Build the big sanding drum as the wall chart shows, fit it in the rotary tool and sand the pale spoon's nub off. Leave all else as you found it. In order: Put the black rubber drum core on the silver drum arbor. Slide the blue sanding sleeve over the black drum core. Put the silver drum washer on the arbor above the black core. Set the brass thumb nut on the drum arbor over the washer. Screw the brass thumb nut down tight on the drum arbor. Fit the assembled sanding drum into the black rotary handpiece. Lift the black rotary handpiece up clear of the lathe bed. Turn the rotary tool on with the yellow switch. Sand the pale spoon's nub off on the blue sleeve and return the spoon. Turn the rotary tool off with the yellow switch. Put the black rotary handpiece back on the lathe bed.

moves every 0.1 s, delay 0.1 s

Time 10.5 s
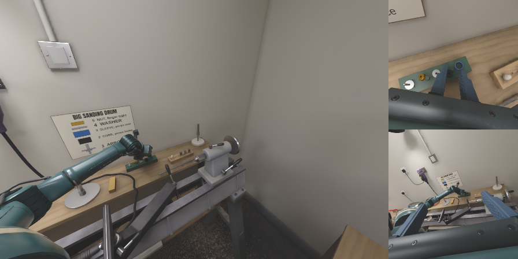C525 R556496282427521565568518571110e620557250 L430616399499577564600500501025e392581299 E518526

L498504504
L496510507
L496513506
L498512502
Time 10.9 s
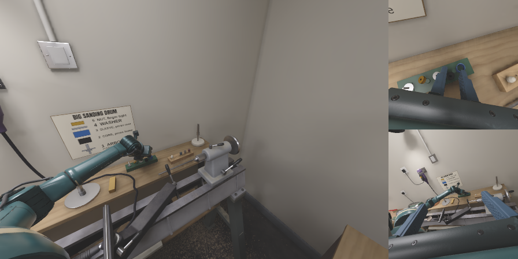C526 R556496282427521565568518571110e620557249 L429620401499577564600500501025e393582300 E518526

L500509500
L500506500
hold
hold
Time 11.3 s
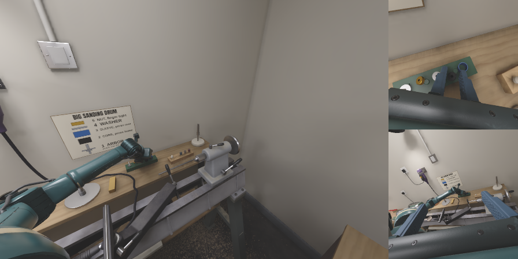C525 R556496282427521565568518571110e620557250 L428622401499576564600500501025e394583300 E518526

L500500500500501500475
hold
hold
hold
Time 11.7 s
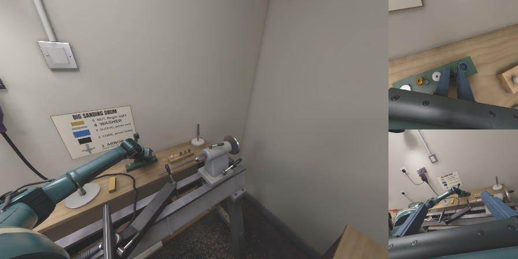C525 R556496282427521565568518571110e620557250 L429622401500576564600500500014e394582300 E518526

hold
hold
L500490500
L499481499
L495476496
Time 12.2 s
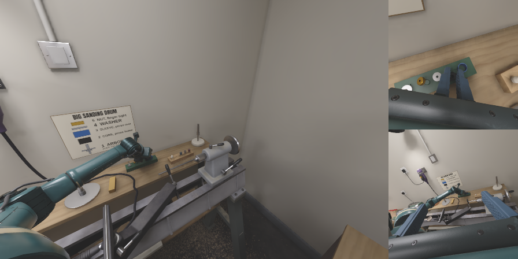C526 R556496282427521565568518571110e620557250 L428618401500576564600500500013e393581300 E518526

L491478492
L483485486
L477495481
L474500479
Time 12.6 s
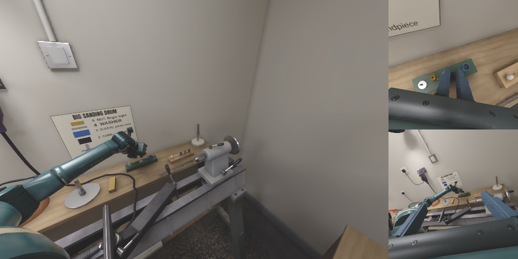C526 R556496282427521565568518571110e620557250 L422612396500576565600500500013e385576295 E518526

L474500479
L476500480
L478501482
L485503487
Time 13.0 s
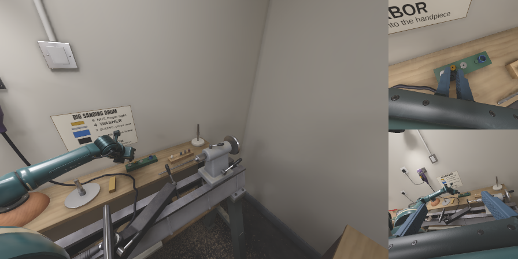C525 R556496282427521565568518571110e620557250 L411612387500576565600500500013e376566285 E518526

L492504493
L497504497
L499502499
hold
